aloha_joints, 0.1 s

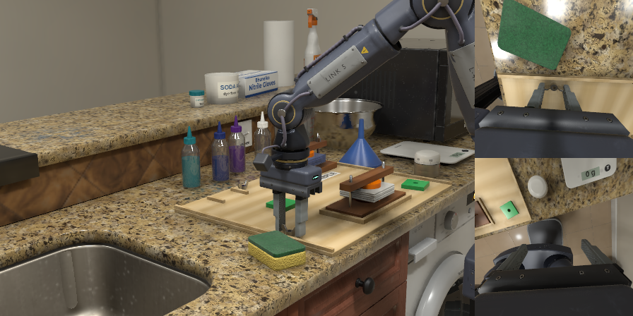R joints -29 0 3 106 -17 86 35, 314 -139 1125, 0 0 -100, 0 -100 0, 110. L joints 17 14 -20 104 -14 52 70, 354 456 940, 0 0 -100, 99 15 0, 36. Torso joints 504. Base. Camera -446 1192 1347, 77 -59 -24, -61 -79 -2
[0.300, 0.240, -0.356, 1.811, -0.251, 0.905, 1.222, 0.33, -0.508, -0.005, 0.051, 1.846, -0.295, 1.496, 0.611, 1.00, 0.504, 0.000, 0.000, 0.000]

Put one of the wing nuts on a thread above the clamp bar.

[0.295, 0.230, -0.356, 1.808, -0.253, 0.919, 1.225, 0.24, -0.508, -0.005, 0.051, 1.846, -0.295, 1.497, 0.611, 1.00, 0.504, 0.000, 0.000, 0.000]
